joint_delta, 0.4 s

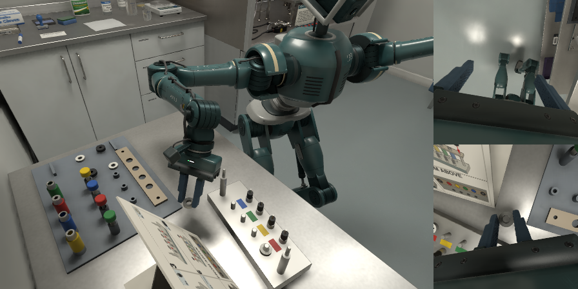R joints 79 99 -70 109 76 -85 53, 373 -563 101, 27 -27 -92, -69 -73 1, 26. L joints 120 41 -78 100 -60 115 -112, 377 177 289, 0 0 -100, 0 -100 0, 110. Torso joints 259. Base. Camera 775 -654 606, -72 28 -63, 35 94 3

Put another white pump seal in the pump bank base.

R490363523511470467544474 B500500500
